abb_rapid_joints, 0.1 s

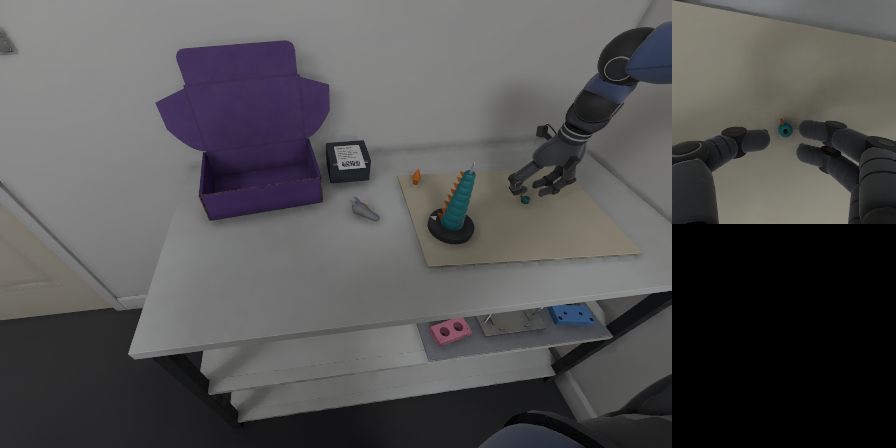R joints -29 114 11 106 -59 11 -149, 649 -663 47, 12 0 -99, -3 -100 0, 30, tips 0 -27 158, 15 25 160, -15 25 160. Torso joints 579. Base. Camera 133 -25 595, 67 -14 -73, -21 -98 -1
MoveAbsJ [-29.1,113.5,11.0,105.9,-58.9,10.5,-149.4], vmax, fine, tool0;
g_MoveTo 30.0;
Set_thumb [0.0,-27.1,158.3];
Set_index [15.2,25.3,160.3];
Set_middle [-15.2,25.5,160.3];
Set_torso [579.3];
Set_base [0.0,0.0,0.0];

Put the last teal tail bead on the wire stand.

MoveAbsJ [-29.7,113.4,11.0,105.8,-58.3,10.2,-149.4], vmax, fine, tool0;
g_MoveTo 30.2;
Set_thumb [0.0,-27.2,158.4];
Set_index [15.2,25.4,159.9];
Set_middle [-15.2,25.4,160.2];
Set_base [0.1,0.1,0.0];
